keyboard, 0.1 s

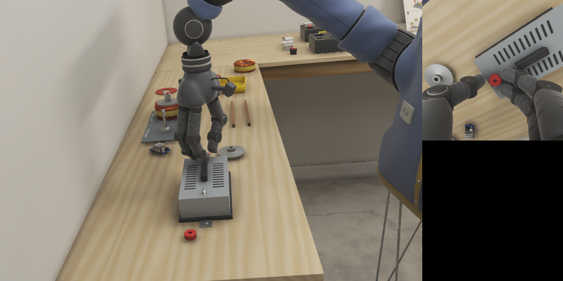R -49 416 913, 0 100 -1, -59 0 -80, 24, tips 0 -24 177, 15 22 178, -15 23 178. Camera 494, -4 40 92, 100 9 0

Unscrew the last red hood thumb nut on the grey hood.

> a1 f2 e8 x11
